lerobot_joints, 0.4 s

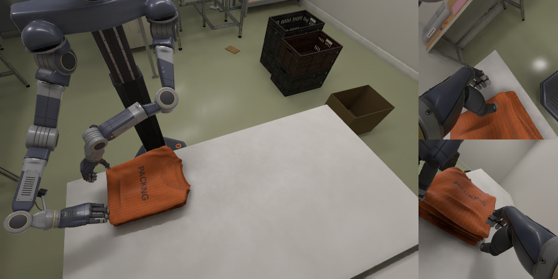R joints 44 53 -41 33 84 -95 -107, 530 -321 921, 5 29 -96, 15 95 29, 48, tips 15 15 124, 21 78 125, 4 79 125, -13 79 122, -28 82 110. L joints -30 60 -70 51 65 -60 -23, 336 -275 921, 3 18 -98, 13 97 18, 49, tips 15 -15 124, 21 -79 125, 4 -79 125, -13 -79 122, -28 -81 109. Torso joints 698. Base. Camera 941 -35 1748, -52 26 -81, 47 88 -1
{"right_j1.pos": 44.3, "right_j2.pos": 53.2, "right_j3.pos": -41.4, "right_j4.pos": 32.7, "right_j5.pos": 84.4, "right_j6.pos": -94.8, "right_j7.pos": -107.0, "right_grip.pos": 50, "right_thumb_x.pos": 14.6, "right_thumb_y.pos": 15.5, "right_thumb_z.pos": 124.3, "right_index_x.pos": 20.8, "right_index_y.pos": 78.5, "right_index_z.pos": 125.3, "right_middle_x.pos": 4.1, "right_middle_y.pos": 78.5, "right_middle_z.pos": 125.3, "right_ring_x.pos": -13.0, "right_ring_y.pos": 79.0, "right_ring_z.pos": 121.8, "right_little_x.pos": -27.6, "right_little_y.pos": 81.5, "right_little_z.pos": 109.6, "left_j1.pos": -30.5, "left_j2.pos": 60.0, "left_j3.pos": -70.5, "left_j4.pos": 51.1, "left_j5.pos": 64.8, "left_j6.pos": -60.0, "left_j7.pos": -23.0, "left_grip.pos": 51, "left_thumb_x.pos": 14.8, "left_thumb_y.pos": -14.8, "left_thumb_z.pos": 124.2, "left_index_x.pos": 21.2, "left_index_y.pos": -78.6, "left_index_z.pos": 125.3, "left_middle_x.pos": 3.8, "left_middle_y.pos": -78.9, "left_middle_z.pos": 125.2, "left_ring_x.pos": -12.8, "left_ring_y.pos": -78.9, "left_ring_z.pos": 121.9, "left_little_x.pos": -27.8, "left_little_y.pos": -81.2, "left_little_z.pos": 109.2, "t1.pos": 697.9, "forward.pos": 0.0, "left.pos": 0.0, "turn_left.pos": 0.0}

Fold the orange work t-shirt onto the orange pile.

{"right_j1.pos": 50.8, "right_j2.pos": 52.1, "right_j3.pos": -44.1, "right_j4.pos": 47.4, "right_j5.pos": 83.8, "right_j6.pos": -97.0, "right_j7.pos": -95.9, "right_grip.pos": 61, "right_thumb_x.pos": 14.6, "right_thumb_y.pos": 9.7, "right_thumb_z.pos": 124.3, "right_index_x.pos": 20.8, "right_index_y.pos": 83.9, "right_index_z.pos": 125.3, "right_middle_x.pos": 4.1, "right_middle_y.pos": 84.1, "right_middle_z.pos": 125.3, "right_ring_x.pos": -13.0, "right_ring_y.pos": 84.5, "right_ring_z.pos": 121.8, "right_little_x.pos": -27.5, "right_little_y.pos": 86.6, "right_little_z.pos": 109.6, "left_j1.pos": -22.4, "left_j2.pos": 59.1, "left_j3.pos": -70.0, "left_j4.pos": 64.8, "left_j5.pos": 62.3, "left_j6.pos": -62.8, "left_j7.pos": -17.0, "left_grip.pos": 61, "left_thumb_x.pos": 14.8, "left_thumb_y.pos": -9.8, "left_thumb_z.pos": 124.3, "left_index_x.pos": 21.3, "left_index_y.pos": -84.1, "left_index_z.pos": 125.3, "left_middle_x.pos": 3.8, "left_middle_y.pos": -84.0, "left_middle_z.pos": 125.2, "left_ring_x.pos": -12.8, "left_ring_y.pos": -84.0, "left_ring_z.pos": 121.9, "left_little_x.pos": -27.9, "left_little_y.pos": -86.1, "left_little_z.pos": 109.1, "t1.pos": 697.4, "forward.pos": 0.0, "left.pos": 0.1, "turn_left.pos": 0.0}
